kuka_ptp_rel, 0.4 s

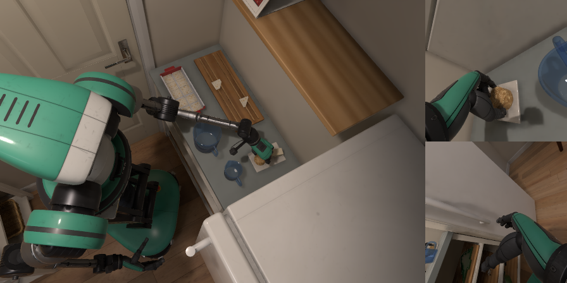R joints -51 16 -1 89 -1 37 113, 186 -235 766, 68 73 -11, 66 -67 -36, 96, tips 15 -12 123, 21 106 124, 4 106 125, -13 107 122, -28 104 102. L joints 31 19 -18 71 36 -53 -31, 619 209 878, 18 10 -98, -82 57 -10, 32, tips 15 -15 125, 15 -79 126, 6 -44 74, -9 -40 66, -21 -40 59. Torso joints 365. Base. Camera 348 -225 2089, 3 37 -93, 99 9 7

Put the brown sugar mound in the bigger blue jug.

R: PTP_REL {A1 -0.03, A2 -0.01, A3 0.01, A4 -0.01, A5 0.00, A6 0.06, A7 -0.01}
L: PTP_REL {A1 -0.30, A2 1.73, A3 0.72, A4 6.36, A5 -0.36, A6 -5.09, A7 2.93}
L: GRIP(16.4)
L: SET_thumb({thumb_x 0.1, thumb_y -4.0, thumb_z -0.5})
L: SET_index({index_x -0.2, index_y 4.7, index_z -0.5})
L: SET_middle({middle_x 0.0, middle_y -0.1, middle_z -4.1})
L: SET_ring({ring_x -0.3, ring_y 0.0, ring_z -4.0})
L: SET_little({little_x -0.4, little_y 0.0, little_z -2.8})
